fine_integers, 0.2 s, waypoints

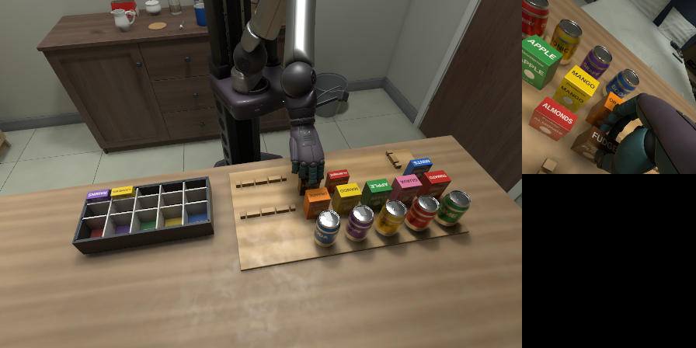R 539 -85 79, 0 1 -100, 94 -34 0, 20, tips 15 28 124, 24 63 125, 6 63 125, -10 40 62, -21 40 56. Base. Camera 905 -419 623, -59 31 -74, 49 87 -3
53871,-8537,7945,-25653,-18033,-75,2046,1536,2783,12399,2408,6341,12535,622,6318,12548,-972,4041,6186,-2078,3956,5580,0,0,0

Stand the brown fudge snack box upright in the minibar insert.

53339,-9616,11583,-25660,-18029,-82,568,1613,3744,12144,2350,5918,12416,567,5717,12309,-974,4042,5923,-2081,3956,5386,1,3,0
